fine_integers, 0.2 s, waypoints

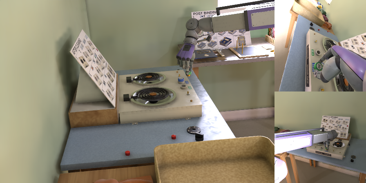R 652 -114 115, 1 -2 -100, 43 90 -1, 8, tips 15 25 122, 15 64 122, 7 33 70, -8 28 64, -17 31 56. Base. Camera 731 1395 662, 11 -91 -39, -99 -9 -8
65212,-11427,11490,6916,30520,-202,809,1512,2530,12186,1549,6387,12245,688,3290,7028,-827,2841,6383,-1733,3118,5601,0,0,0

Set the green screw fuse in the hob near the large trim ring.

66528,-7588,12142,-530,31338,-50,0,1689,4163,11678,1790,5110,11968,685,3246,7082,-818,2841,6329,-1651,3105,5738,5,-3,0
